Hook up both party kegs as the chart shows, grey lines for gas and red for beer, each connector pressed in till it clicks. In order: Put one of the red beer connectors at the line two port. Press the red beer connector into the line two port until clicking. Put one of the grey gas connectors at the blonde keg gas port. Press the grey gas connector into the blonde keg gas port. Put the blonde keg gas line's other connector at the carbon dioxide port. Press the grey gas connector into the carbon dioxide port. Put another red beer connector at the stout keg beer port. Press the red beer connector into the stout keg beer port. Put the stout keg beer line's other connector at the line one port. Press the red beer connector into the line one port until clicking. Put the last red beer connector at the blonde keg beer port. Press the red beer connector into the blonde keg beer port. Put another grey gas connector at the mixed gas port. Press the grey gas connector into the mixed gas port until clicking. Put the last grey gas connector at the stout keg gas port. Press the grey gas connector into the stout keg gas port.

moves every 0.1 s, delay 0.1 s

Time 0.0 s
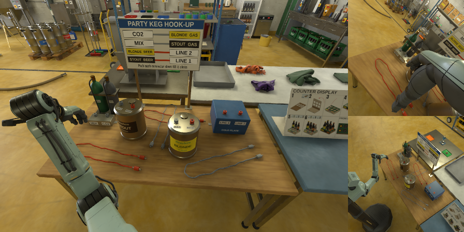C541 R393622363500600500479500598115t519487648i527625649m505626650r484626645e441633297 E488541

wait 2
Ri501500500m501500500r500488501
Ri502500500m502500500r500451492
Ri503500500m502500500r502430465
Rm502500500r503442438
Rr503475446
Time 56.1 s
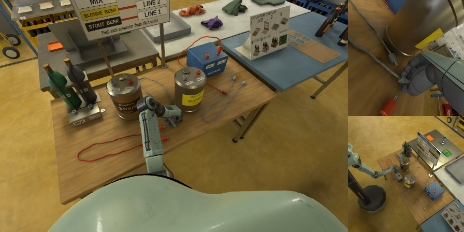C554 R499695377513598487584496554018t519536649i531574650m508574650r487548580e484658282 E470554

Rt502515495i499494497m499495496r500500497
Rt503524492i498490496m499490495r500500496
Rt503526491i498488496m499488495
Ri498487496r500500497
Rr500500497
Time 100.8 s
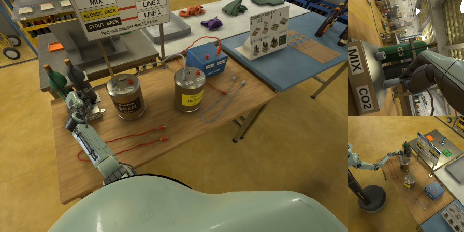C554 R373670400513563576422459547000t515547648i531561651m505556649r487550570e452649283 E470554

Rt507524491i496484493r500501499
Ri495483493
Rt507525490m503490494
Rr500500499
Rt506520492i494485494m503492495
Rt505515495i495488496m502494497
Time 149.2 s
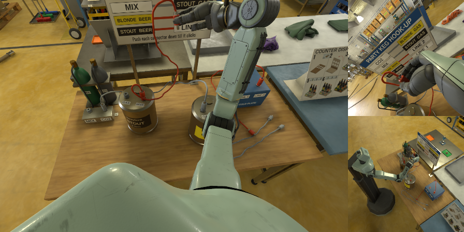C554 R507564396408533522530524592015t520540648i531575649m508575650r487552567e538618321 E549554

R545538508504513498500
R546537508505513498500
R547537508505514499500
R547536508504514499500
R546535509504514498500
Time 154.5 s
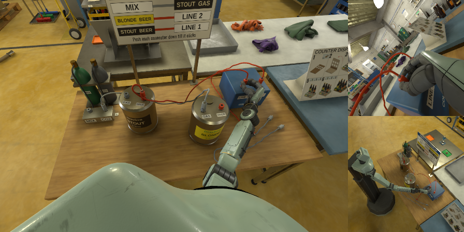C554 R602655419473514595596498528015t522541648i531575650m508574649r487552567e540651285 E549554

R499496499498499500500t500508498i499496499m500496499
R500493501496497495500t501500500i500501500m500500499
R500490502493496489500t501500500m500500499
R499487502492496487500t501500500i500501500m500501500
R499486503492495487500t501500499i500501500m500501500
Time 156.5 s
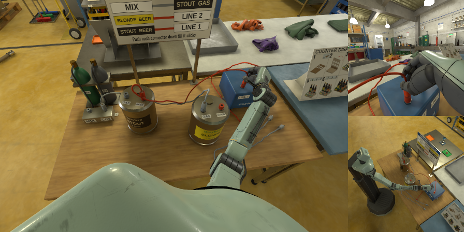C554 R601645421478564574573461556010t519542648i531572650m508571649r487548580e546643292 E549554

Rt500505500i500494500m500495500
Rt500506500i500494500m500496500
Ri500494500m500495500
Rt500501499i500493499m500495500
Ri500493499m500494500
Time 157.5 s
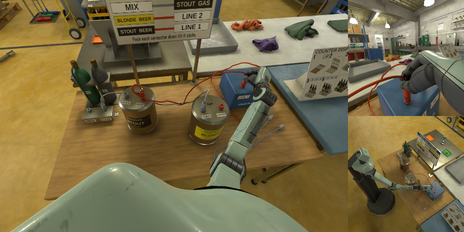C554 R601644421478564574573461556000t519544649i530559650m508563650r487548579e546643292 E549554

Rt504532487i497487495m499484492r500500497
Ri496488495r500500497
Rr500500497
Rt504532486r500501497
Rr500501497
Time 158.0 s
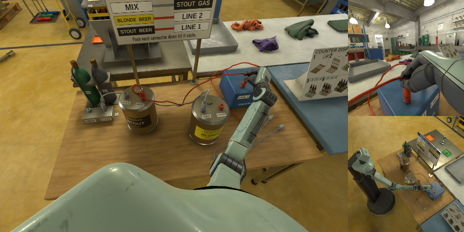C554 R601645421478564574573461556000t519546649i532557649m509564651r487549573e546643292 E549554

Rr500501497
Rr500501497
R500501501r500501498
R500504500r500502499
R500507499r500501499
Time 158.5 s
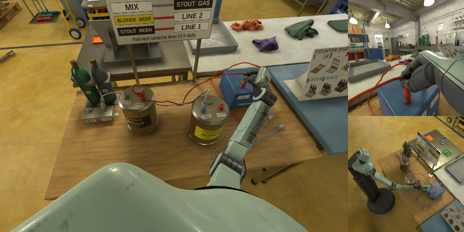C554 R601645421478564574573461556000t519546649i531557649m509564651r487550568e546643292 E549554

R500514499
R500521499
R500524500
R500524501
R500524502
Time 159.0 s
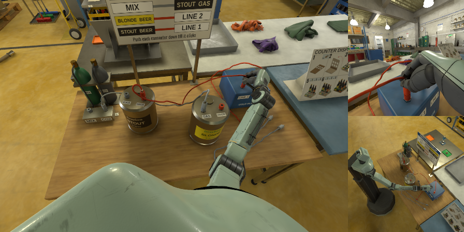C554 R601647421479563575573459555000t520547649i531557649m509565651r487551567e546644292 E549554

R500523502
hold
hold
R501513502
R501505503
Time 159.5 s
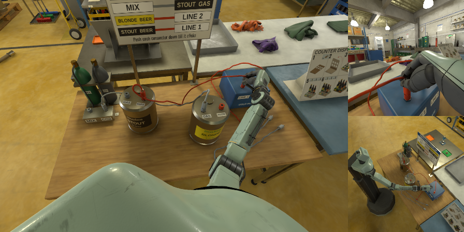C554 R601647421479562575573459555000t520548649i531557649m510566651r487551567e546645292 E549554

R501503503
R501501502t503530487
Rt502520492i498497498m498491495r500499503
Rt501499498i501514502m500506498r500499506
Rt500484500i501526503m500516500r500497511
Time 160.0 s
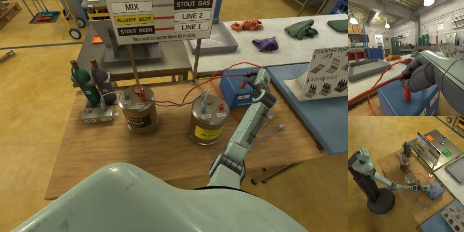C554 R601646421478564574573461556000t520547649i531559649m509566650r487551569e546644291 E549554

R501501501t499481500i500518500m500517500
Rt498483501i499513499m499512501r500499506
Rt500494500i499505499m499504500
Ri500503500
Rt500501500
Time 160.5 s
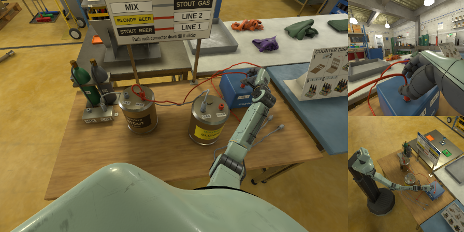C554 R601647421478564574573461556035t519528648i531583650m508583650r487548580e546644291 E549554

R500500500
R500499499
R502496492
R505492484
R507488476
R509486469499500500500
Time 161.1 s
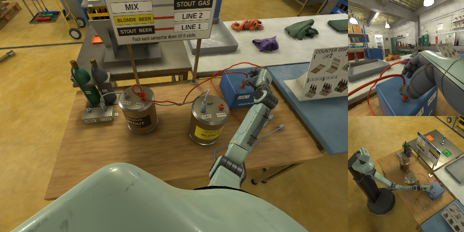C554 R602645417478564574573461556034t519529648i531583650m508583650r487548580e546645289 E549554

R508496463494502500500
R508509459488505499500
R510521459482508496500
R513529462478509493500
R513532464476509493500
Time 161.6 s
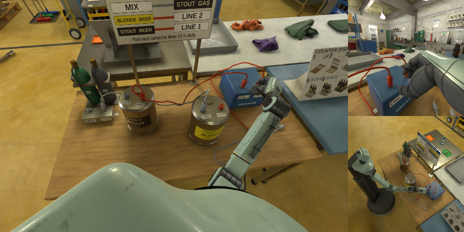C554 R607646396486576564576467556034t519529648i531583650m508583650r487548580e544651281 E549554

R511534464475509493500
R509533464474508493500
R507533463474507493500
R503531464475506494500
R499530467476505495500
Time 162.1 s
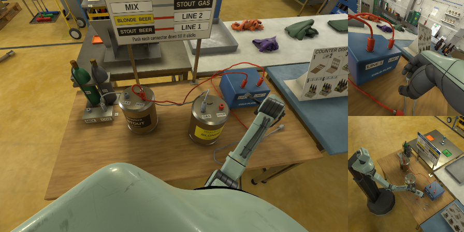C554 R613665374505597524582482555034t519529648i531583650m508583650r487548580e541653279 E549554

R497527473480504496500
R496523479484503497500
R496519486488502498500
R496515493492501498500
R498509497
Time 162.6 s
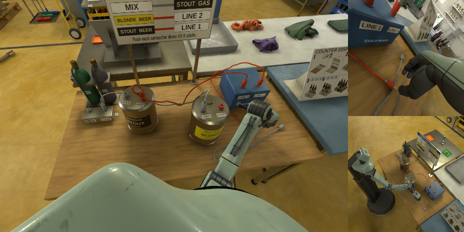C554 R613679359512599491585495553034t519529648i531583650m508583650r487548580e537654279 E549554

hold
R500500500
hold
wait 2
R499505504
R498511507500499500500
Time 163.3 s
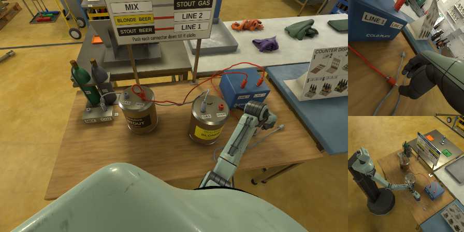C554 R612681358513598488585496553034t519529648i531583650m508583650r487548580e536655279 E549554

R497518508500498500500
R497522507500497500500
R498522504
R499519502t500501500i500498500m500498500
R500514501t500502500
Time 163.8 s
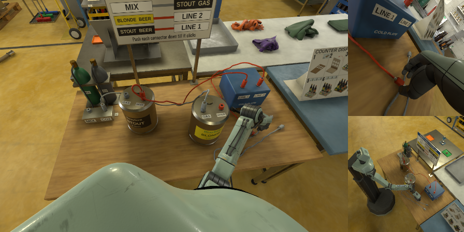C554 R611691362513598487583496555034t519529648i531583650m508583650r487548580e535655278 E549554

R500510501t501510498i499495499m500495498r500500498
R500505500t500501500i500499500m500499500r500500499
Rt501506499i499496499m500497499r500500499
Rt500496501i500502501m500501501r500500501
Rt500498501i500500501m500500501
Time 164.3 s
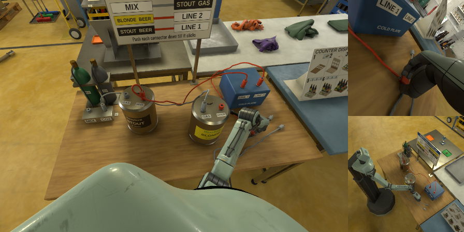C554 R611695362513598488583496555024t520536648i530578649m508579649r487548579e534655278 E549554

Rt499500501i500497501m500497501
Rt500504500i500494500m500495500
R500501500t500505500i500493500m500494500
Rt500504500i500493499m500495500
Rt500499500i500493499m500495500
Rt501508498i499495498m500496498r500500499
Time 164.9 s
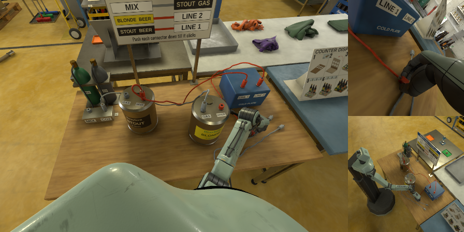C554 R611695362513598488583495555018t520536649i531573651m508574650r487548580e534655278 E549554

Rt502519494i499493497m499493496r500500496
Rt503528491i498490496m499491495
Rt503526491r500500496
Ri498488496m500490495r500500497
Rr500500497
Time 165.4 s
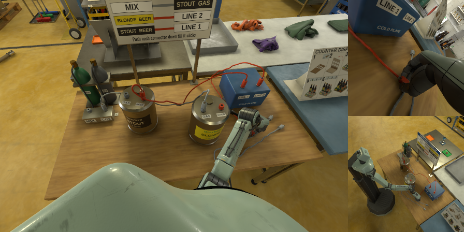C554 R611695362513598488583496555015t520538648i530572650m508572649r487548575e534655278 E549554

Rr500501497
R500499500
R500492500500500501500r500501497
R501482499502501503500
R502474497506503506500r500501497
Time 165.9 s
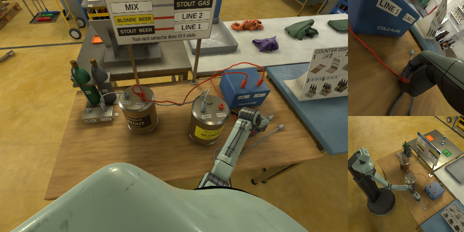C554 R611694362513598488583496555015t520538648i531572650m509573649r487550571e534655278 E549554

R502470495510503510500
R499469495514503514500
R496469497517503516500r500501499
R491469499519502517500
R486467501521500517500
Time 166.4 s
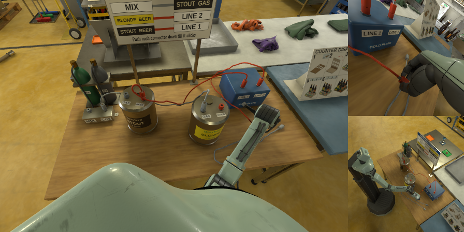C554 R609678361492599509586502551015t520538648i531572650m509573649r487551568e539655276 E549554

R481464503522499517500
R477461503522498516500
R472459503522496515500
R469458503522495515500
R467458502521495514500
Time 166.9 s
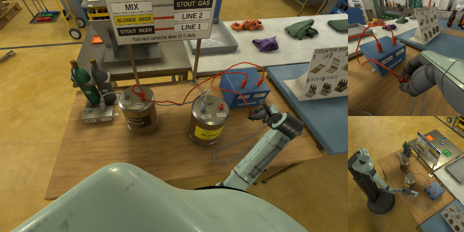C554 R597657364464581546583506555015t520538648i531572650m509573649r487551567e541657268 E549554

R465458501521495513500
R465458500520495513500
R465460499519495514500
R466462498518496513500
R469465497517496513500
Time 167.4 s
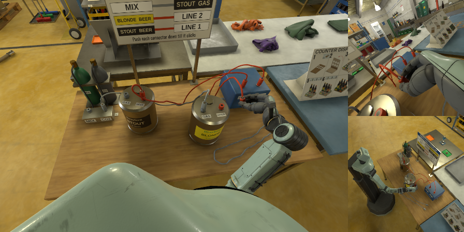C554 R577633365443548567577503564015t520538648i531572650m509573649r487551567e536660262 E549554

R473470496515496512500
R478476496513497510500
R483484496509498507500
R488491497506498505500
R494496498504499503500
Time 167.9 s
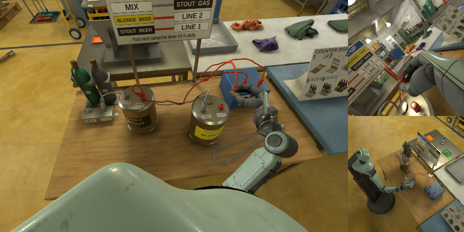C554 R563617364433519572573500568015t520538648i531572650m509573649r487551567e529663256 E549554

hold
R500501500
hold
hold
hold
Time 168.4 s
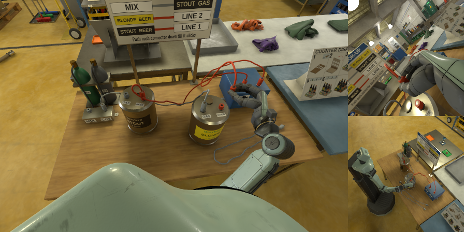C554 R561616363432515572573500569015t520538648i531572650m509573649r487551567e528664255 E549554

hold
hold
hold
hold
hold
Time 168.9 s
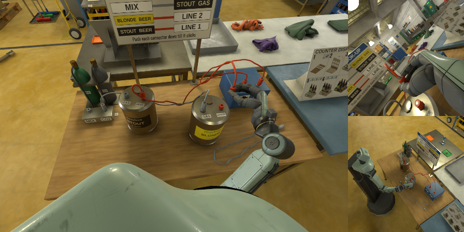C554 R561616363432515572572500569015t520538648i531572650m509573649r487551567e528664255 E549554

hold
hold
R495502498
R491506495500500501500
R488511493
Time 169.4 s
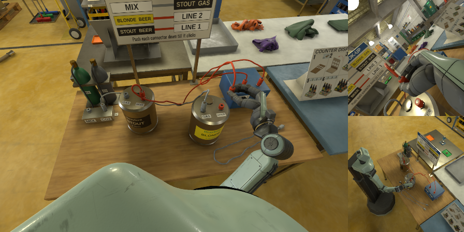C554 R560616362432515572572500569015t520538648i531572650m509573649r487551567e527664255 E549554

R488514493
R490516495
R494517497501500501500
R497514499
R499511499
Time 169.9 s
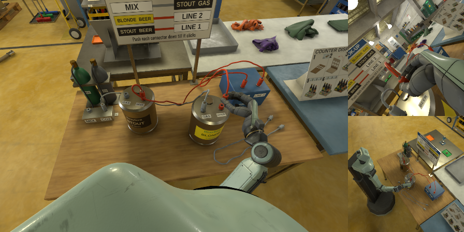C554 R555625360432514572573501569015t520538648i531572650m509573649r487551567e519666248 E549554

R500509499
R500507500
R500505500t503525491m499490496
R500505500
R500505500
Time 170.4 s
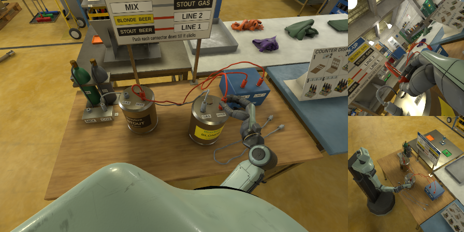C554 R555629360432514572573501569015t520538648i531572650m508573649r487551567e517666246 E549554

R500504500
hold
hold
R500501499
hold
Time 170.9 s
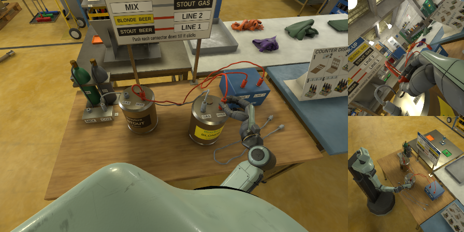C554 R555630360432513572573501569015t520539648i531572650m508573649r487551567e516666245 E549554

hold
hold
hold
R500504500t503530488i497484494m499486494
R501507501t504532487i497483494
R501507501499500500500
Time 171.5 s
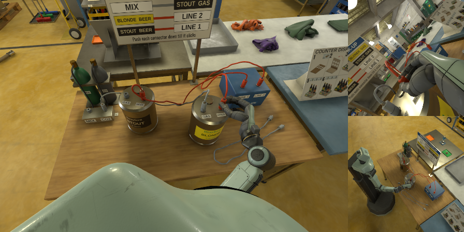C554 R555631360432513572573501569014t520539648i530573650m508573649r487551567e516666245 E549554

R501506501t503532487i498482493
R501506501
hold
hold
hold
R500501500t500525491i497487495m499490496
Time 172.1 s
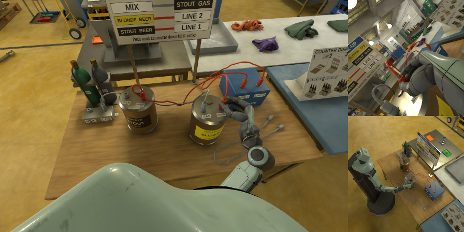C554 R555632360432513572573501569014t522539648i532573650m509572649r487551567e516666246 E549554

R499497499499499499500t500509498i499495499m500496499
R498494500499498493500t500499500i500501500m500500499
R498491501500496487500m500500499
R497487501500495484500t501500500i500501500m500501500
R498487502499495484500t501500500m500501500
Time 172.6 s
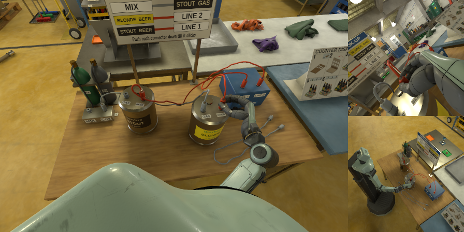C554 R554630360431523569569492572018t521537648i532574650m509574649r487551567e518666247 E549554

R498487503499495484500t501497500i500503500m500502500
R498488502499495484500t500496500i500506500m500505500r500499503
R497489502499495484500t499496500i499505500r500497507
R497489502499495484500t498499500r500497508
R498491502499495484500t498500500i499500499m499500500r500499507
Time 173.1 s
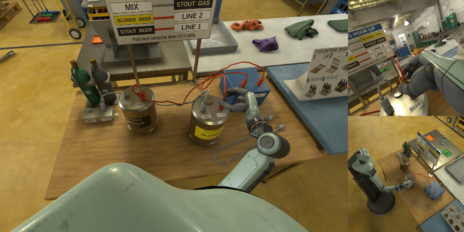C554 R553624361436546562557474578027t522533648i532580650m509579650r487549572e526664255 E549554

R498493502499495484500t498502500i499496499m499498500r500500506
R497495502499495484500t499505500i500494500m500495500
R497497502499495486500i500496500m500495500
R498498501500497492500t500504500i500496500m500496500
R499499500500499497500
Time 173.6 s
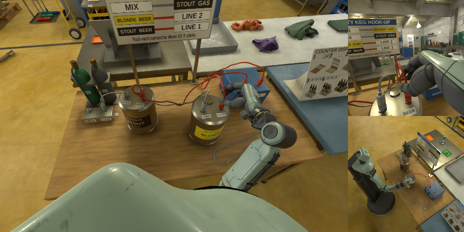C554 R552622362446564556540461583018t520537648i531575650m508574650r487548580e532662261 E549554

Rt501511497i499493498m500495498r500500498
Rt500501500i500497500m500498500r500500501
Rt500502501i500496501m500496501r500500501
Rt499496501i500497501m500497501r500500501
Ri500494500m500495500
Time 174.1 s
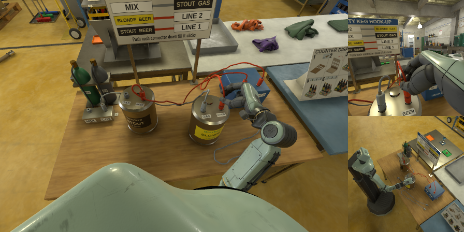C554 R552622362447564555539461583010t520541649i531571651m508570650r487548580e532661262 E549554

Ri500492499m500494500
Ri500492499m500495500
Ri499492499m500494500
Ri499493499m500494500
Rt501511498i498494498m500496498r500500499
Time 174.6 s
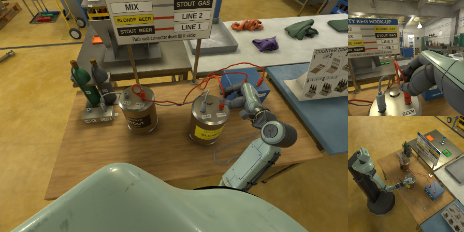C554 R552622362447564555539461583006t519538649i532564651m508562650r487548580e532661262 E549554

Rt502523493i497488495m499491494r500500496
Rt504534488i496484493m498486492
Rt504531488m498486492r500500496
Rr500500497
Rt503529488m499485492r500500497
